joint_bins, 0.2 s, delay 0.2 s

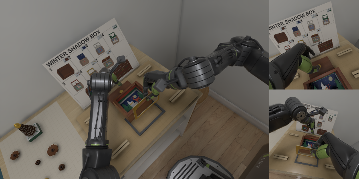R joints 72 27 -62 124 44 -97 98, 455 -2 234, 9 42 -90, 99 -17 2, 0, tips 15 39 124, 17 50 125, 7 45 63, -10 42 56, -22 41 51. L joints 70 15 -59 69 48 -65 52, 659 11 153, -1 -37 -93, -100 1 0, 28, tips 15 -17 125, 15 -76 126, 6 -43 74, -10 -40 66, -21 -39 60. Torso joints 450. Base. Camera 229 161 728, 48 -26 -84, -66 -74 -15

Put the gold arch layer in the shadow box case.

128 128 128 128 128 128 128 0 128 128 128 128 128 128 128 128 128 128 128 128 128 128 128 128 128 128 129 128 128 128 73 128 128 128 128 128 128 128 128 128 128 128 128 128 128 128 128 128 128 128
